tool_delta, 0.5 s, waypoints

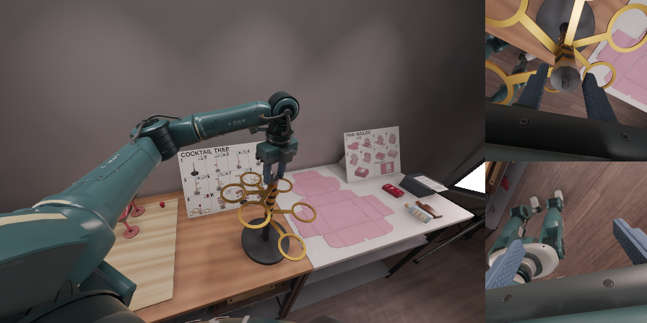R 305 189 -26, 0 100 0, 90 0 -43, 110. L 94 317 379, 1 100 0, 85 -1 53, 43. Base. Head 25 34. Camera 661, 0 56 83, 100 0 0

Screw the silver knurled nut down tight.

R500500500 L500500500500500417484 B500500500
